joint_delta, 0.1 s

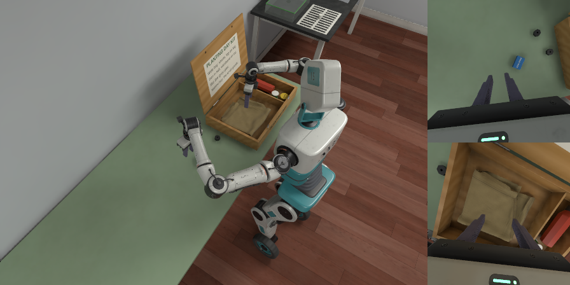R joints 92 30 -87 84 -89 94 28, 520 -149 146, -1 0 -100, 44 -90 0, 79. L joints 113 70 -97 98 -84 97 28, 467 406 241, 15 1 -99, 1 -100 -1, 34. Torso joints 350. Base. Camera -257 993 1621, 40 -42 -81, -73 -68 0

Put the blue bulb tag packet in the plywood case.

R499432502456498494498503 L500500500500501500500500 B500500500
